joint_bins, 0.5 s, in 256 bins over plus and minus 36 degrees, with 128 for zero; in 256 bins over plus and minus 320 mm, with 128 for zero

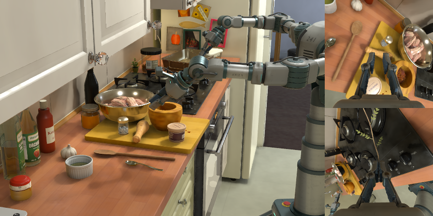R joints 81 91 -76 105 98 -55 -106, 495 -478 144, 58 25 -77, -67 -39 -63, 1. L joints 94 47 -88 56 103 -46 14, 755 377 179, 69 -29 -66, 0 -91 40, 19. Torso joints 376. Base. Camera 769 2013 741, -2 -94 -34, -100 3 -1

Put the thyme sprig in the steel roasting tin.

129 128 129 130 126 127 131 0 127 129 129 127 130 128 125 50 128 125 96 138
